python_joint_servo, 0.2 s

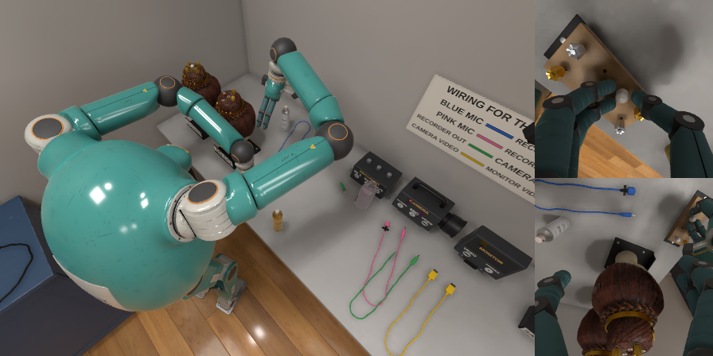R joints 88 57 -57 91 100 -93 -129, 496 -147 281, -1 20 -98, -100 -6 0, 122, tips 0 -70 145, 12 69 146, -12 70 146. L joints 99 4 -96 87 -95 67 39, 300 -151 46, 2 -1 -100, 40 -92 2, 16, tips 0 17 145, 12 -17 146, -12 -16 147. Torso joints 479. Base. Camera -142 -478 948, 48 27 -84, 44 -90 -4
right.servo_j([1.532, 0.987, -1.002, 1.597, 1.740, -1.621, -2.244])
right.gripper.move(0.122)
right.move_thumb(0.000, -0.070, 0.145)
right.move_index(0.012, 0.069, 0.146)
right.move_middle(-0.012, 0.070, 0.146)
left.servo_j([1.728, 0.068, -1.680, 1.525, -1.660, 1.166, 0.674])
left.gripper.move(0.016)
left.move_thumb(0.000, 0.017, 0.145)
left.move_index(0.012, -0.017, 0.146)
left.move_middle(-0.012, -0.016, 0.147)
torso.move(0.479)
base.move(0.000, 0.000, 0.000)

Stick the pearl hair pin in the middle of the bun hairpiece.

right.move_middle(-0.012, 0.070, 0.147)
left.gripper.move(0.008)
left.move_thumb(0.000, 0.012, 0.145)
left.move_index(0.012, -0.013, 0.146)
left.move_middle(-0.012, -0.010, 0.147)
